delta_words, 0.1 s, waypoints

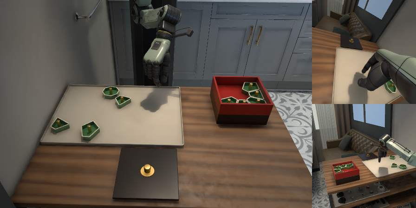R 21 590 903, 10 99 -14, -61 -5 -79, 11, tips 20 35 149, 21 77 150, 8 52 89, -13 49 80. Camera 707, 0 62 79, 100 0 0

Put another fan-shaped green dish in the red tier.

R left 30 down 3 near 1 tipaway 1 cw 5 tipleft 2 close 1t500500500i499500500m500500500r500499499
